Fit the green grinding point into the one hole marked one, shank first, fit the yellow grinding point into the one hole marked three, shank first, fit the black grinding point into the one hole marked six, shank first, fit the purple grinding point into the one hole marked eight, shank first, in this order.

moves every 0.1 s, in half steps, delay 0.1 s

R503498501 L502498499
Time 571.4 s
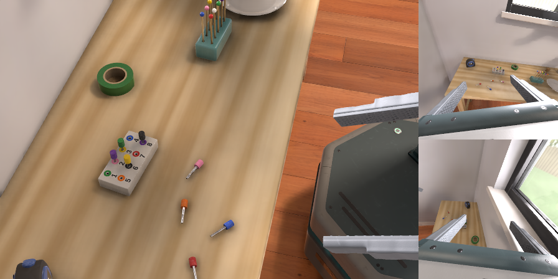C552 R473571447445551434418484555128e507582563 L529622334417549528516474595128e644650323

L503498501
L498500505502500499500
L491502510504500499500
L481506518507500495500e477498500
L471510525509500495500e468496499
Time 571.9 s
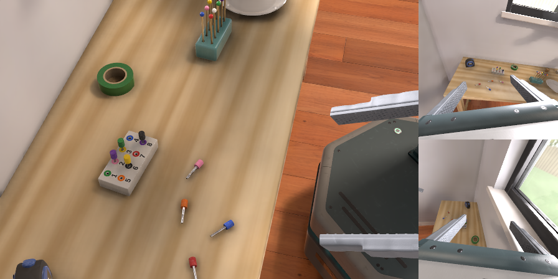C552 R473571447445551434418484555128e507582563 L528622335418549528516472595128e643650323

L461512533512500491500e460494500
L452514543513500489500e449494501
L445516554514500486500e439490503
L438520563514500486500e432488501
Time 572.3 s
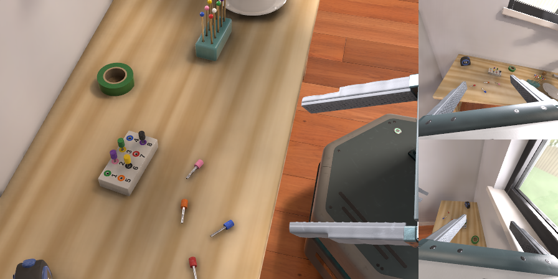C552 R473571447445551434418484555128e507582563 L520625341421552532515465593128e637649323

L433522573515498484500e425486504
L429524579514498480500e418482504
L428526588513498478500e413474506
R504498499 L428528594511498477500e408470505
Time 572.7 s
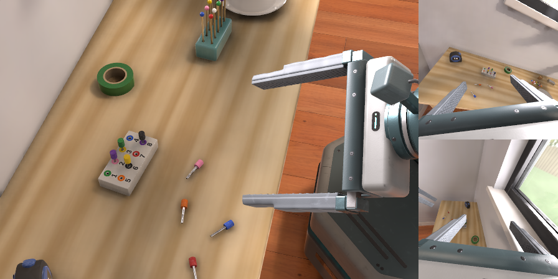C552 R472571447445551434418484555128e507582563 L508629354426557536509455589128e624647324

L429532598506496476500e405464509
L432534599504494475500e403460509
L434536598500492477500e402452512
L437538597496492476500e402446512
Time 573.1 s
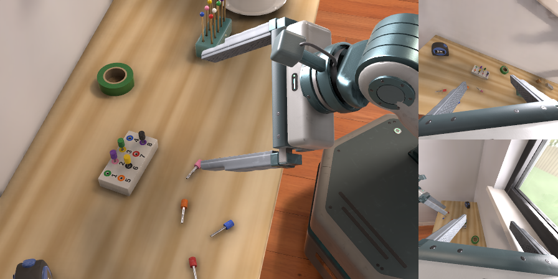C552 R472571447445551434418484555128e507582563 L495635371434566537500451587128e608641325

L443540591492490477500e403440514
L447542583486488479500e404436518
L451544571483484483500e409432518
L455544557480482486500e413428519
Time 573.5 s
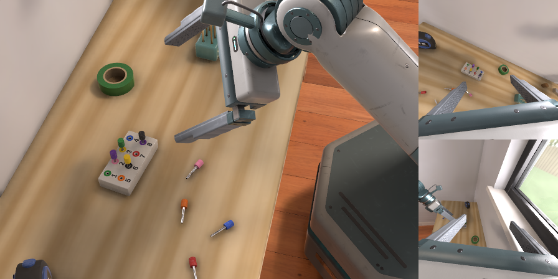C552 R472571447445551434418484555128e507582563 L486642386441575531490455589128e591631328

L457542541477480489500e418426521
L461538527474480492500e423426523
L462532512473480497500e430424523
L464528500472480499500e437426525
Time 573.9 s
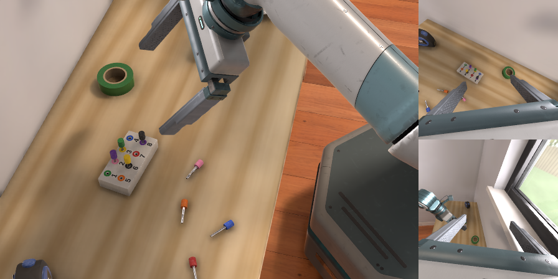C552 R472571447445551434418484555128e507582563 L476651395445583511475471592128e576618331

L464520488472480504500e443428525
L464514477473480508500e447430525
L466506470474482510500e455434523
L466500465474484511500e459438523
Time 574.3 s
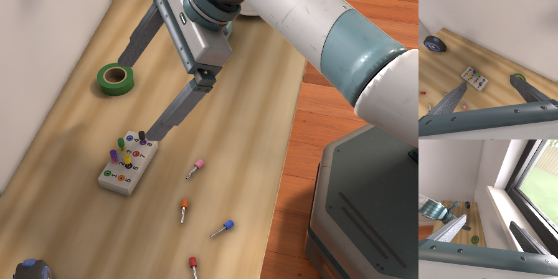C552 R472571447445551434418484555128e507582563 L469655392443581490464486592128e566606335

L467494463476484511500e466444523
L472490463479486512500e470450522
L475488466483488511500e475456520
L481488471484492510500e480462516
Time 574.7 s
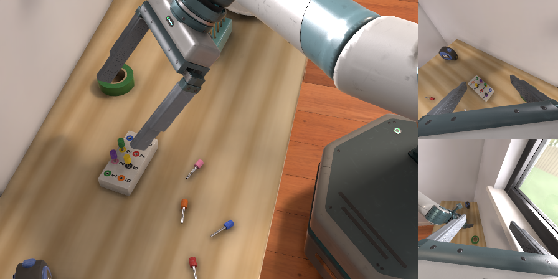C552 R473571447445551434418484555128e507582562 L463655386439575473456496590128e559595339

L483486476488494509500e486472514
L489488481492494507500e491482510
L495492487e494490506
hold
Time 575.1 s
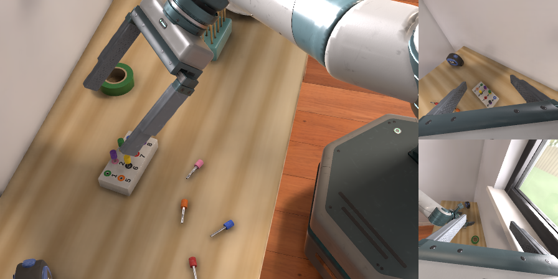C552 R473571447445551434418484555128e507582563 L460653382437570466452500588128e557590341

L501496497498500501500
hold
L503498501
hold
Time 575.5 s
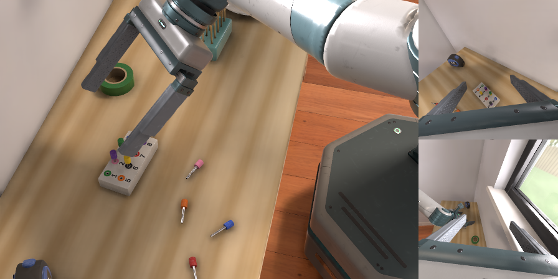C552 R473571447445551434418484555128e507582563 L460653382437569465452500588128e556589341

hold
hold
L504496499
L506494498
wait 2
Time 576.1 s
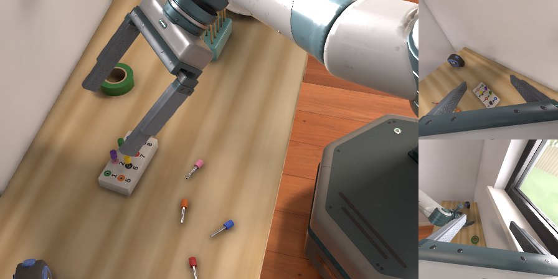C552 R473571447445551434418484555128e507582563 L460653382437569465452500588128e556589341

hold
L504504501500500500460
L504508501500500500460
L504514501500500500460
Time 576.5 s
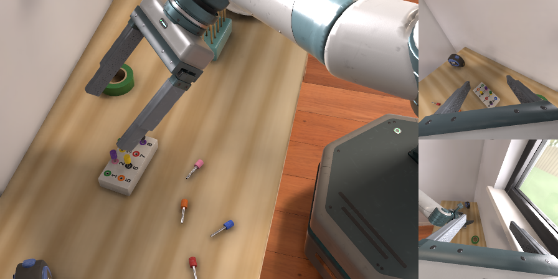C552 R473571447445551434418484555128e507582563 L460653382437569465452500588092e556589341

L504516501501500502460
L504520501501500502460
L507524502500500500469
L507526502
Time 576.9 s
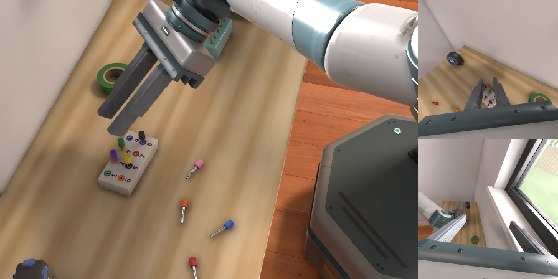C552 R473571447445551434418484555128e507582563 L461656382437569465452500588027e557591341

L505526502
L504526501
L504526501503500501500
L504524501
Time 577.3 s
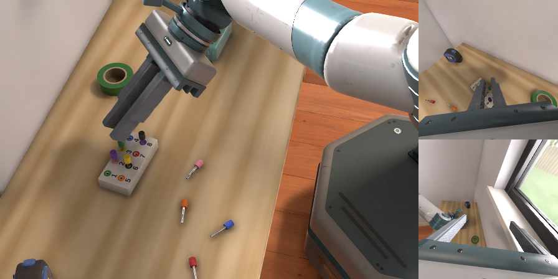C552 R473571447445551434418484555128e507582563 L461661382437569465452500588017e557594342

L504522501
L504518499
L502518499
hold
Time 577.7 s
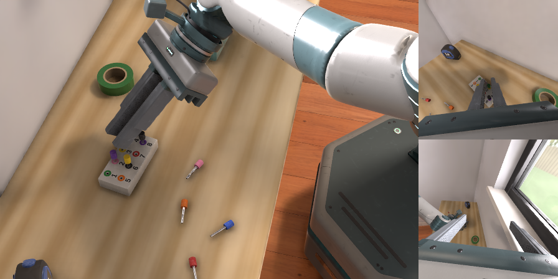C552 R473571447445551434418484555128e507582562 L461665382437569466452499588017e558597343

hold
hold
L504498501500500500483
hold
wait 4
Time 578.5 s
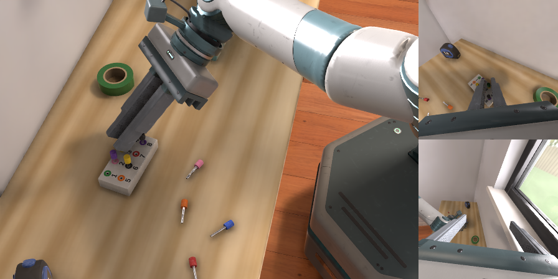C552 R473571447445551434418484555128e507582563 L461667382437569466452499588017e558598343

hold
hold
hold
L502492499
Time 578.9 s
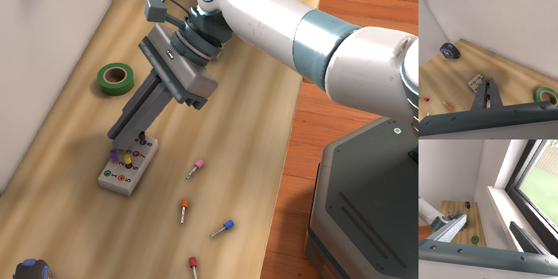C552 R473571447445551434418484555128e507582563 L461667383437569466452499588008e558598343

L502488499
L502478499
L504472499
L504458499
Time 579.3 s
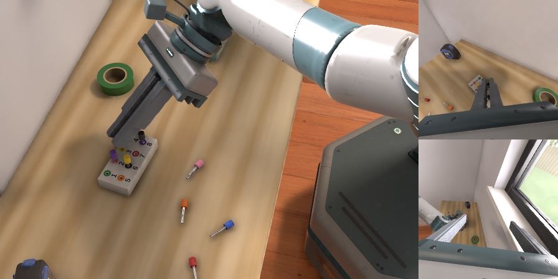C552 R473571447445551434418484555128e507582563 L461665383437569466452499588008e558597343

L504452499500502500500e495468491
L501454496500508500500
L498464494500514500500
L497474491500524500500
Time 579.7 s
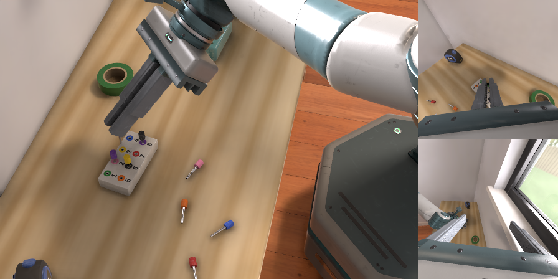C552 R473571447445551434418484555128e507582563 L461658382436569467453500588008e558592341

L495480485500532500500
L496488482501538502500
L494490479501540502500
L492494477500542500500
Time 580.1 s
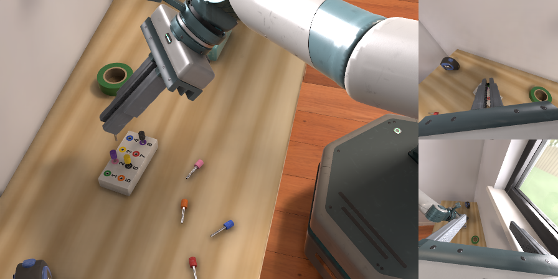C552 R473571447445551434418484555128e507583562 L460655380432569478469500595008e561589333

L492496477500542500500e530476453
L492500477500540500500e527474458
L493500479501540502500e528474460
L493502481502540499500
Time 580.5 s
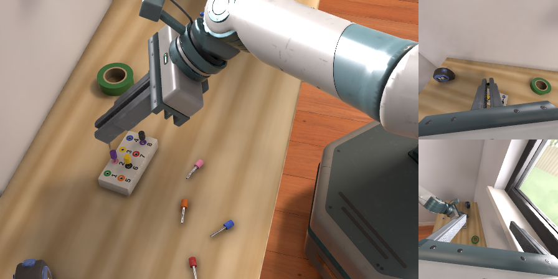C552 R473571447445551434418484555128e507582563 L458654377428569495493500600008e567585324

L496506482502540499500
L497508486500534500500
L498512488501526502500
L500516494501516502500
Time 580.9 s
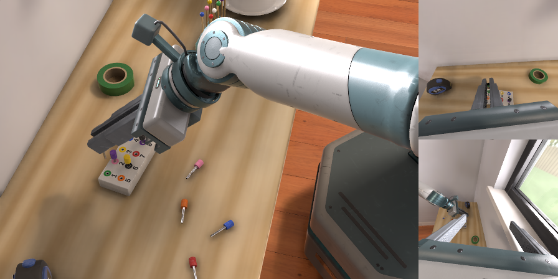C552 R473571447445551434418484555128e507582563 L457656373429569512516500599008e570580319

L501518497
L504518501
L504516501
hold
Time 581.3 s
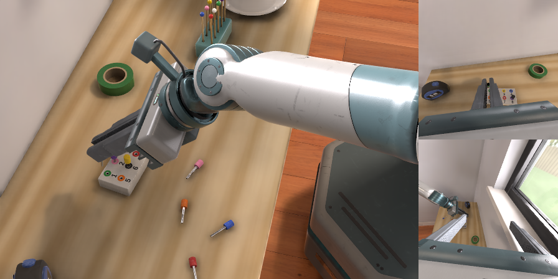C552 R473571447445551434418484555128e507582563 L457659373430569517524500597008e571581318

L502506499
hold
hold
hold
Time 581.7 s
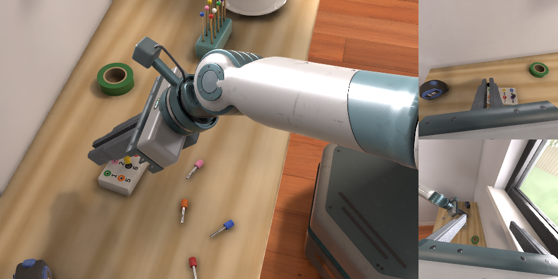C552 R473571447445551434418484555128e507582563 L456661373430569517523500597008e571583319

hold
L504500501498500494500e487476511
L504502501496500484500
L502504499494500477500
L504504499493500475500
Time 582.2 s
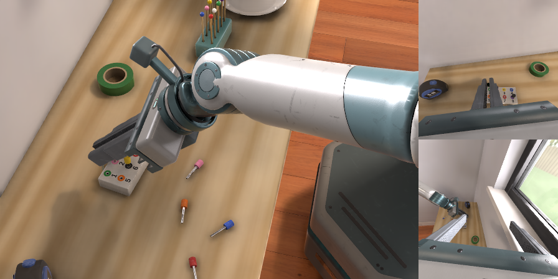C552 R473571447445551434418484555128e507582563 L457661373431570517523500597008e569580320

L504504499494500479500
L504504499
L504506499
L504508501
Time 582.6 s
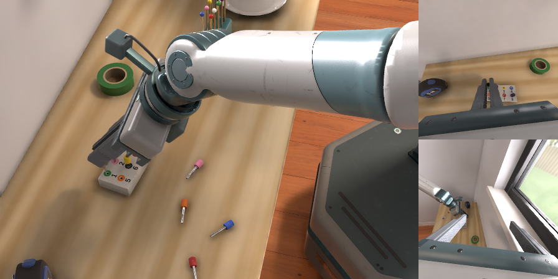C552 R472571447445551434418484555128e507582563 L456662373441580514523500597008e564572325

L504510501
L504510501
L504514501
L502512499
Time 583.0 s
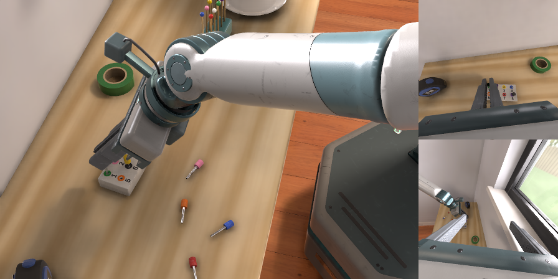C552 R473571447445551434418484555128e507582563 L457664373442580514523500597008e564573326

L502510499
L502510499
L504508501
hold
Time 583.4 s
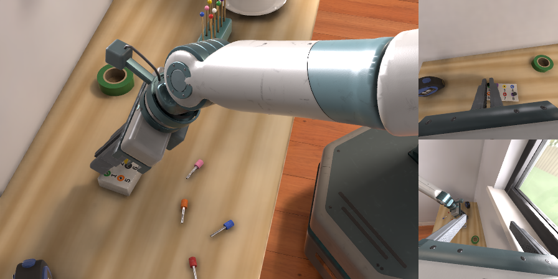C552 R473571447445551434418484555128e507582563 L457667373442580514523500597008e563575326

L504502501
hold
hold
hold
L504500501500500500510e494498506
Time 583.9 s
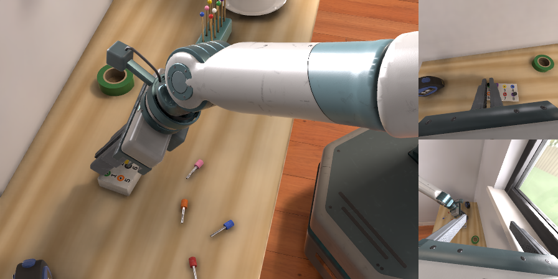C552 R473571447445551434418484555128e507582563 L457667373442580514523500597008e563576326

L504500499500500500505
L504498499
hold
L504488499
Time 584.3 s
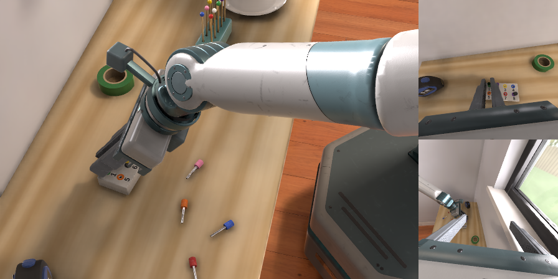C552 R472571447445551434418484555128e507583563 L456667373442580514523500597013e563575327

L504484501
L503478501
L504474501
L510470503501500504500
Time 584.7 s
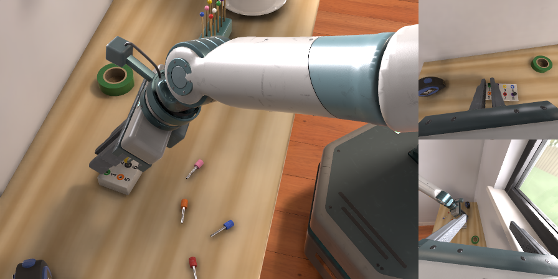C552 R473571447445551434418484555128e507583563 L457665373442580514523500597013e563574326

L519472506503500509504
L530480513504500516500
L539490514506500521500
L538500516506500521500
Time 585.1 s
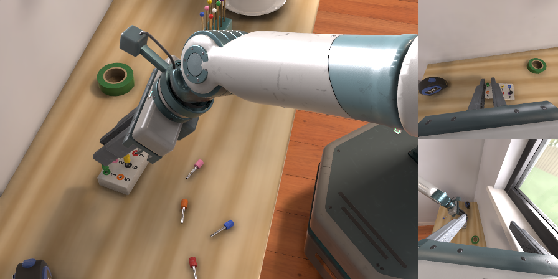C552 R473571447445551434418484555128e507583563 L460661374437576515523500597017e566573322

L530506513504500518500e536550470
L518506508
L508506504502500506500
L504504501
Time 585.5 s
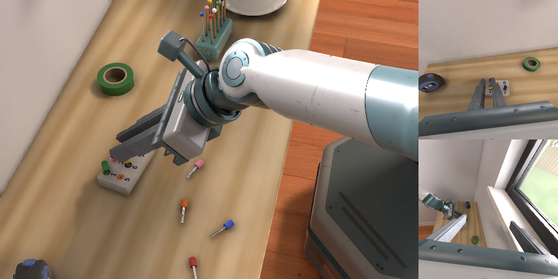C552 R473571447445551434418484555128e507582563 L464662376430570517523500597017e573581316

L504504501
hold
hold
hold
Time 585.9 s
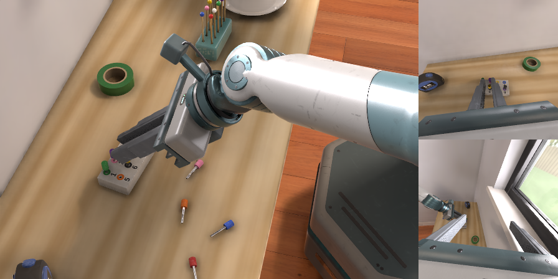C552 R472571447445551434418484555128e507582563 L464663376430569517523500597017e574583316

L501502502
L499504503498500501500
L501510502
L503514501
L502516499
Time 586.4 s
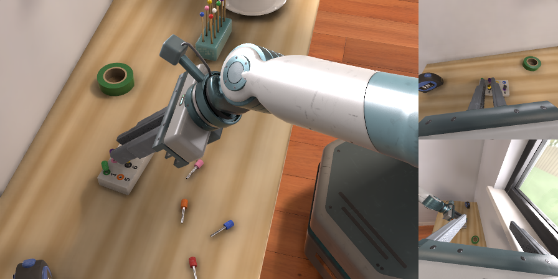C552 R473571447445551434418484555128e507582563 L464664376430569516523500597017e573583317

L502516499
hold
hold
hold
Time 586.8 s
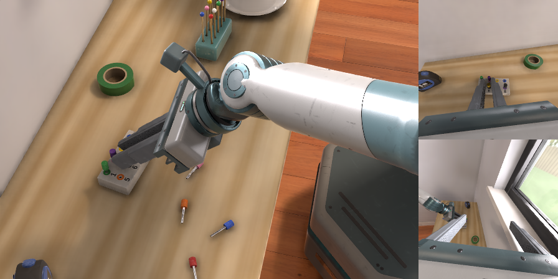C552 R473571447445551434418484555128e507582563 L464667376430569516523500597017e573586317

L504498499500500500483
hold
hold
hold
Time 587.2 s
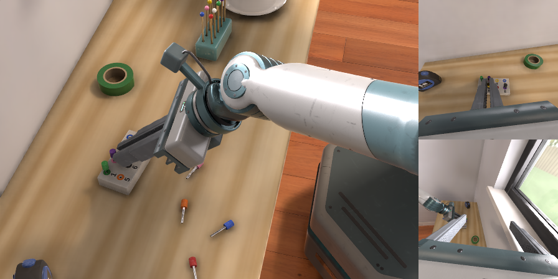C552 R473571447445551434418484555128e507582563 L464667376430569516523500597008e573586317

hold
L502494499
L502488499
L503478501
L504472501
L504468501
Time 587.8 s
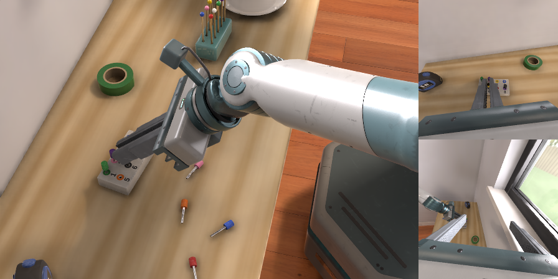C552 R473571447445551434418484555128e507582563 L464665376430569516523500597008e573585317

L503468501e494470500
L499468509e489476506
L495472517e485482512
L493482528e483492517
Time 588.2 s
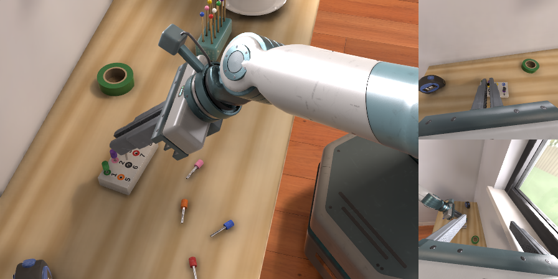C552 R473571447445551434418484555128e507582563 L464660377430569516523500597008e573581316

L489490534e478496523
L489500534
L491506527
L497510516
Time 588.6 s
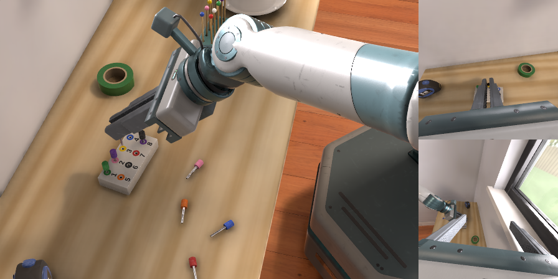C552 R472571447445551434418484555128e507582563 L462659383430569516523500597008e570580320

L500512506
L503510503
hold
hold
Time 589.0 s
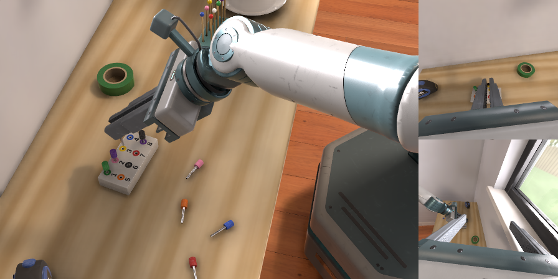C552 R473571447445551434418484555128e507582563 L461661384430569516523500597008e569582321

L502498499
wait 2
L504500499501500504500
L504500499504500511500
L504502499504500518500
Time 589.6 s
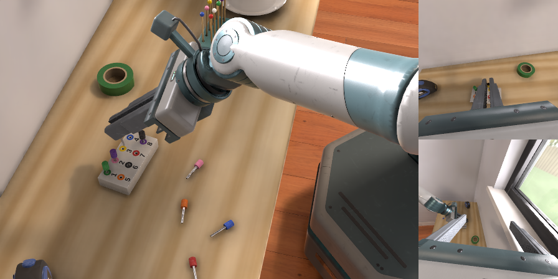C552 R473571447445551434418484555128e507582563 L461661384430569516523500597008e569583321

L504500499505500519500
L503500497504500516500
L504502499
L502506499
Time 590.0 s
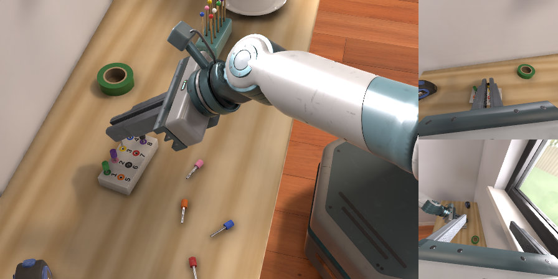C552 R473571447445551434418484555128e507583563 L461662384423561518523500597008e574592319

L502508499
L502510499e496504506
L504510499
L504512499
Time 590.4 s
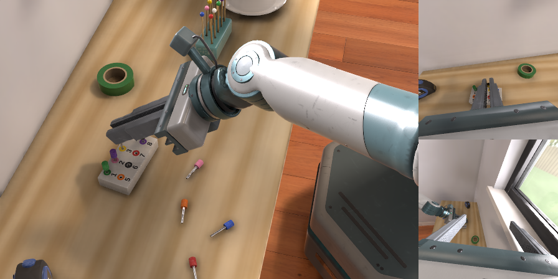C552 R473571447445551434418484555128e507582563 L461663384422560518523500597008e574595319

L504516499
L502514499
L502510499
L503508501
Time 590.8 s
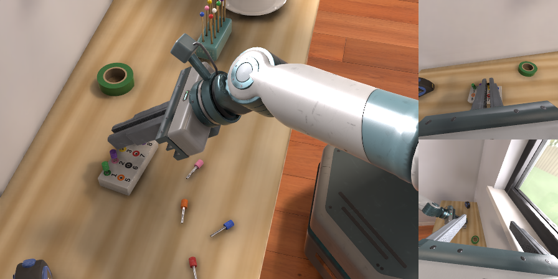C552 R472571447445551434418484555128e507583563 L461666384422560518523500597008e574596319

hold
hold
hold
L502500499500500500510
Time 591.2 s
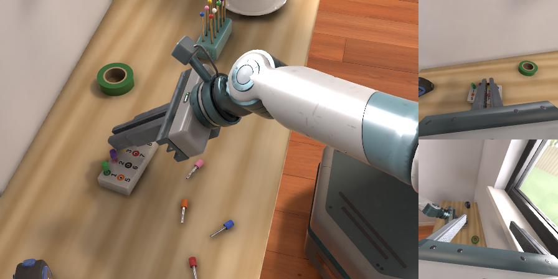C552 R473571447445551434418484555128e507582563 L461667384422560518523500597008e575597320

L502498499500500500505
L502496499
L504494501
L504490499
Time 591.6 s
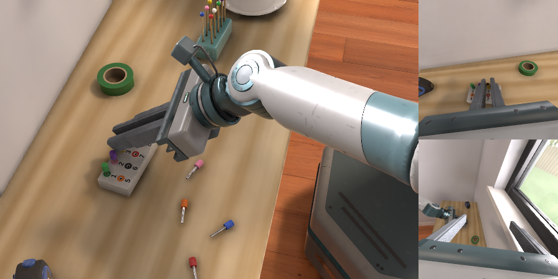C552 R472571447445551434418484555128e507583563 L461667384422560518523500597013e575597320

L504484499
L502478499
L504474501
L510470503501496496500e489470500
